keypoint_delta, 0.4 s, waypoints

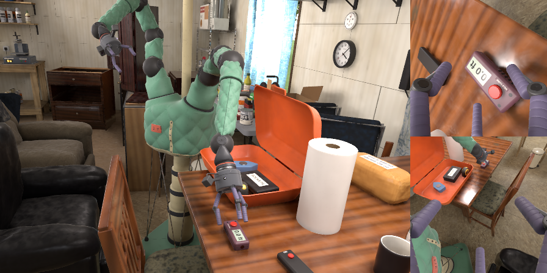R -350 146 1343, 60 47 -65, -46 -46 -76, 102. L 110 527 752, 17 71 -68, -92 35 14, 82. Camera 1497, 1 34 94, 100 -4 0

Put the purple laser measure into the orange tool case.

R500500500 L506533478500500499500500499
